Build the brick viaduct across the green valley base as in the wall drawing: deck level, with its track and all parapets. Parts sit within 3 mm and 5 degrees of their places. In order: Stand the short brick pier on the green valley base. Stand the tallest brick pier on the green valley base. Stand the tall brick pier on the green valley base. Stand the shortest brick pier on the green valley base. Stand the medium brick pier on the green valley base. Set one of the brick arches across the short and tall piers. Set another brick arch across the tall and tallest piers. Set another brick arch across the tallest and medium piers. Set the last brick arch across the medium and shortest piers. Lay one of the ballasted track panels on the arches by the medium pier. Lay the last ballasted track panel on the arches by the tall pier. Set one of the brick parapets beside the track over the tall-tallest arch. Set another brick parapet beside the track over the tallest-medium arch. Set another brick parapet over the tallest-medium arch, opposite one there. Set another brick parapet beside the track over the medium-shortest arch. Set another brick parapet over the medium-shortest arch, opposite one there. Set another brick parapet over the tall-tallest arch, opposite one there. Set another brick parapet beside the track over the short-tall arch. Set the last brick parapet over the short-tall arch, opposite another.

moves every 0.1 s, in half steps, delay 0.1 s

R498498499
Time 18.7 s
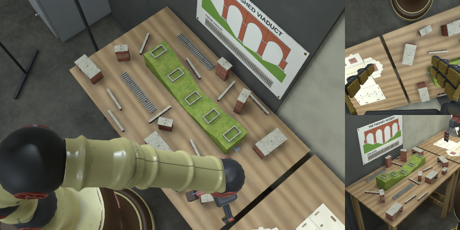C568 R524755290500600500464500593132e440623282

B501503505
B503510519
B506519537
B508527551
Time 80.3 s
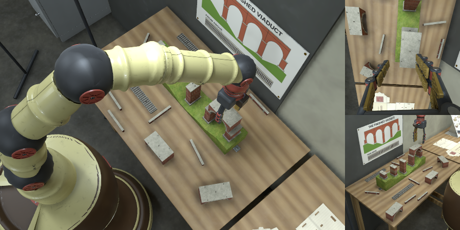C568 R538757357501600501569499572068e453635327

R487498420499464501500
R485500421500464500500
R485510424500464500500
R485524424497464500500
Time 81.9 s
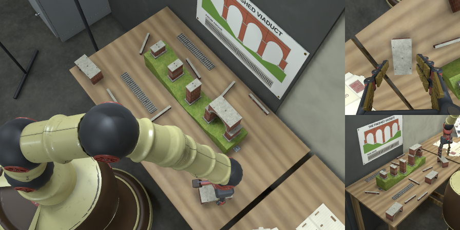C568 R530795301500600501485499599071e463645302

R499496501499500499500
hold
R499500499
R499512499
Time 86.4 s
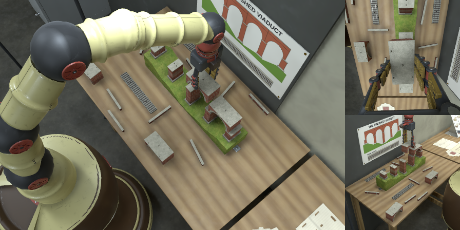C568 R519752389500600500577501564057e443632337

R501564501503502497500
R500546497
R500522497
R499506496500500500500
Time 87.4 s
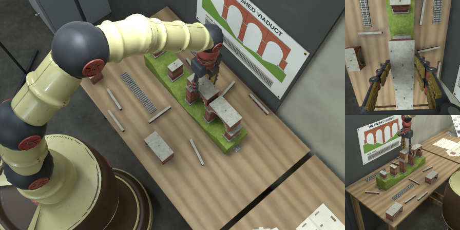C568 R520767391500600500579500562057e448638342

R503502489
R503504492
R500504494
R500504497
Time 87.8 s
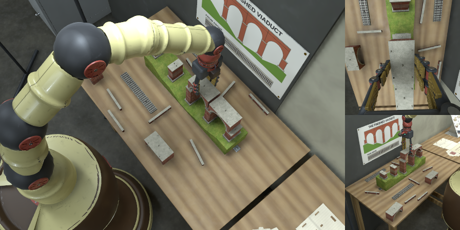C568 R521769390500600500579500562057e449639342

R500506497
R500508497
R499506499
R499502499
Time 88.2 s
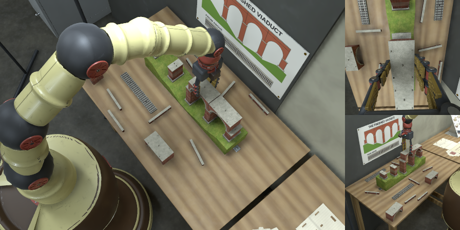C568 R521771389500600500579500562057e450640342

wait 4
R499498499500500500511
hold
hold
hold
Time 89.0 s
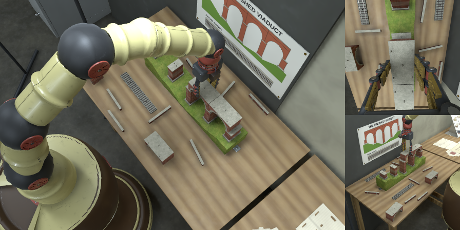C568 R521772390500600500579500562057e451640342

hold
hold
hold
hold
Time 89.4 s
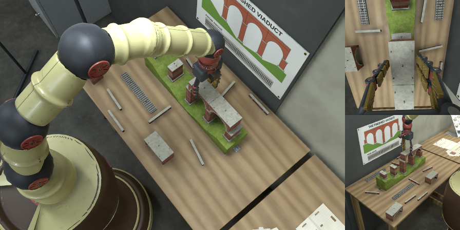C568 R521772390500600500579500562068e451640342

R497486497
R497468497
R499446496
R493428493
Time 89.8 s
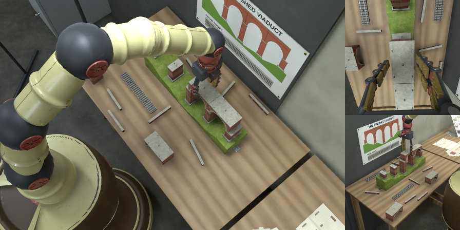C568 R521769390500600500579500562068e449639342

R481426479500500500503
R465440464
R447462448
R435486435
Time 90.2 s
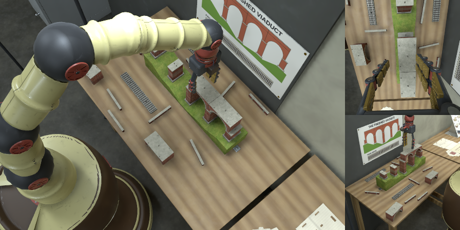C568 R517755386501600501579499562068e441631336

R430508429499498501500
R431528430
R437544436
R439560442
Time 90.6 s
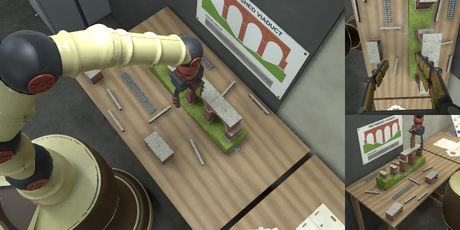C568 R503756371501600501578499562071e430625327

R442568442
R442570442
R442570442500498500500
R443570443
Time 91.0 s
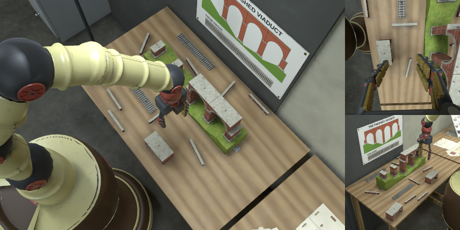C568 R491771359500600500578499562071e428626324

R449572449
R457572458
R469564469
R484550482
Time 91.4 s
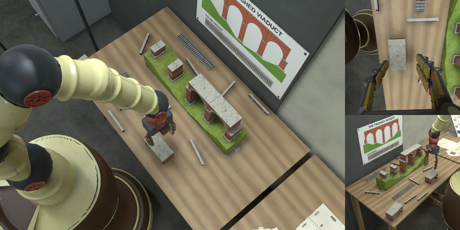C568 R480788348500600500578499563071e431630323

R493530493
R496512496
R499498499
hold
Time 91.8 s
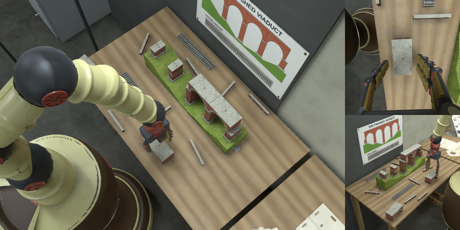C568 R478796346500600500578500563071e436633325

hold
R499512499
R500528500
R499540499
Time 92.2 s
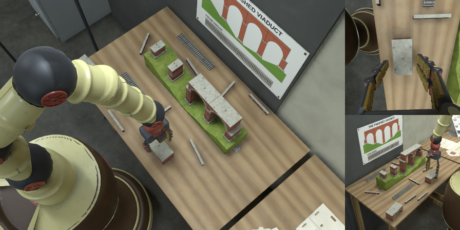C568 R478797346501600500578499563071e436634325

R499542499
R497532497
R499520499
hold
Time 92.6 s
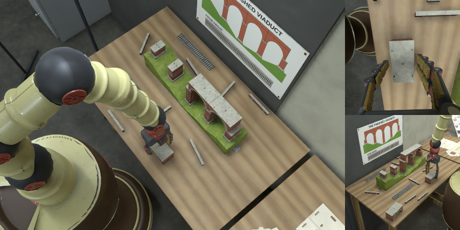C568 R478806346500600500578500563071e443640328

R499500499
hold
R499498499500500500477
hold
hold
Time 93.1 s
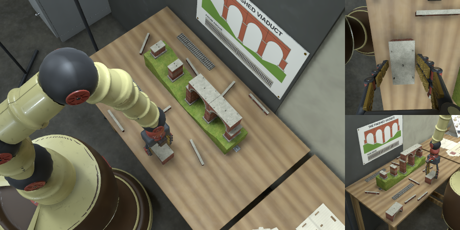C568 R478807346500600500578500563071e444641329

hold
hold
hold
hold
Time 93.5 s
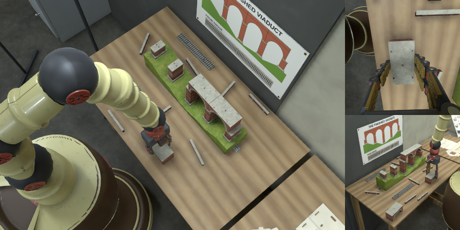C568 R478807346500600500578500563057e444641329

hold
hold
hold
R499494499
R501480501
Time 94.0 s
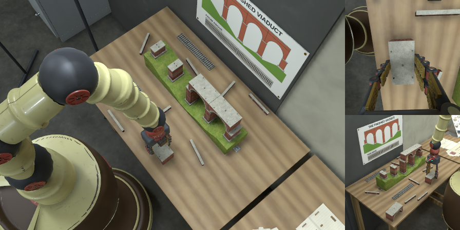C568 R478807346501600500578500563057e444641329

R504462507
R508442520
R511428536
R520420552
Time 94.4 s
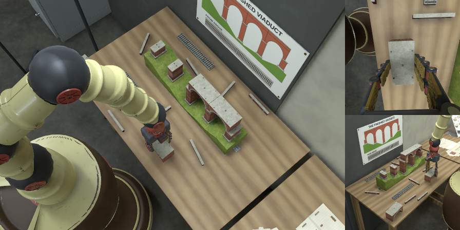C568 R479800348501600500578499563057e439636328

R524422562
R525422566
R525422566
R525422566
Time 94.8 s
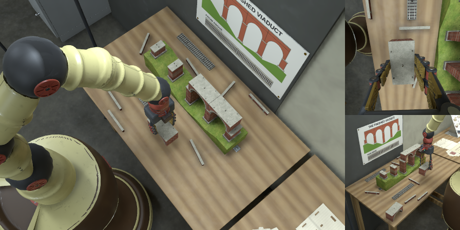C568 R483784361501600500578500563057e431630328

R525422566503502500500
R525422566
R527422565
R525424566
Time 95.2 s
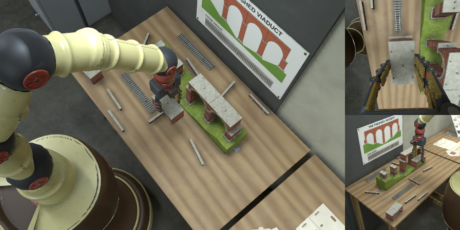C568 R488767376501600500578499562057e427626330

R526426568
R526436571
R530448575
R533468581
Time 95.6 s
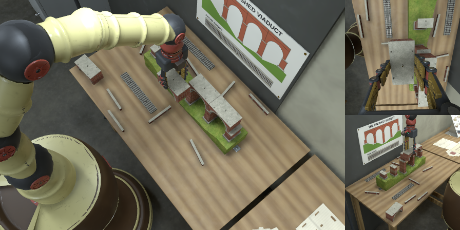C568 R494752391500600500578499562057e427625334

R533488584500502500500
R528514572
R522536553
R510558529
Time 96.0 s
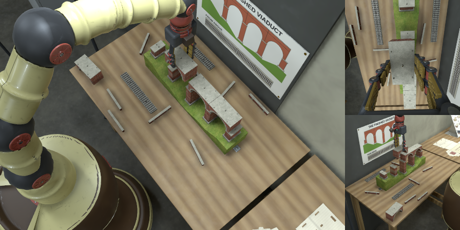C568 R500750409500600499579501562057e434631345

R504568510
R500562497
R499544496
R499522496
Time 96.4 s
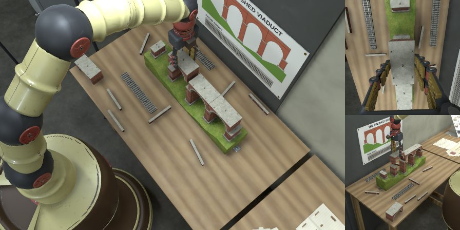C568 R502764414500600500579500562057e440637351

hold
hold
hold
hold
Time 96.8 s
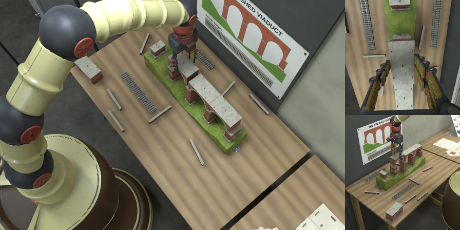C568 R502767414500600500579500562057e441639352

hold
R502496496
hold
R500496494
hold
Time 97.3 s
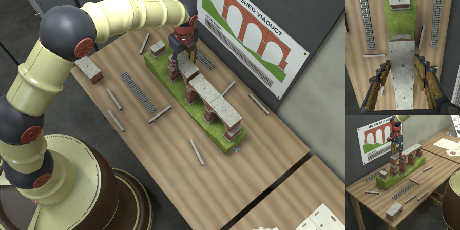C568 R502767414500600500579500562057e441639352

hold
hold
R503498494
R505502490
R505504490
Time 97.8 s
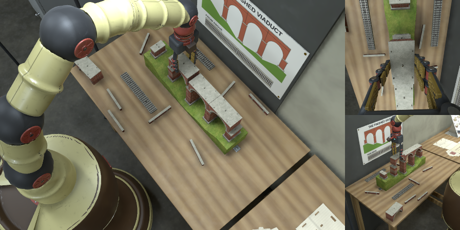C568 R503768413500600500579500562057e441639352

R503504492
R500504494
R499506496
R500506497
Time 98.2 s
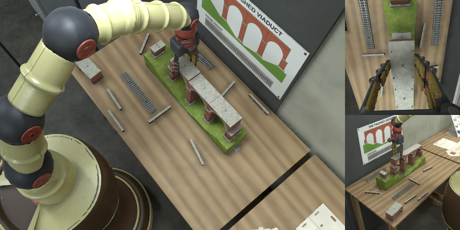C568 R503770412500600500579500562057e442639352

R500506497
R500504497
R500502497
hold
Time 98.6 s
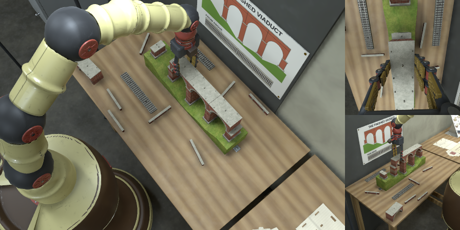C568 R504772412500600500579500562057e443640352

hold
R499498496500500500511
hold
hold
hold
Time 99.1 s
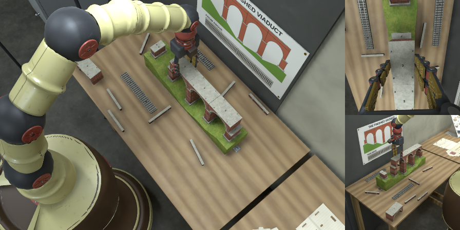C568 R504772412500600500579500562060e443640352

hold
R499496499
R499488499
R499470499
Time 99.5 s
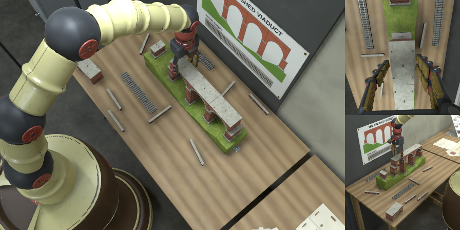C568 R503772412500600500579500562068e443640352

R494454503
R485442511
R468448524500498500503
R447466540
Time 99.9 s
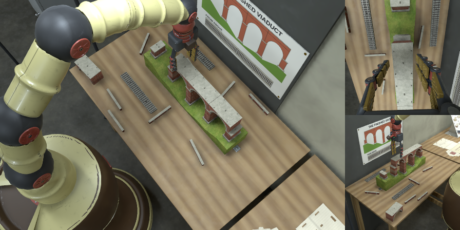C568 R501762414501600500579499562068e439637351

R430486550500498500500
R420500551500496500500
R416512544
R415524537501498501500
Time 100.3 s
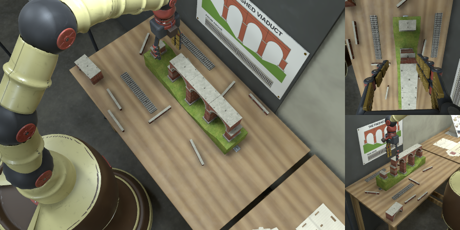C568 R485761425501600500577499564071e432635354

R414534530501498501500
R412540526501498501500
R411538524501498501500
R409538518501496501500
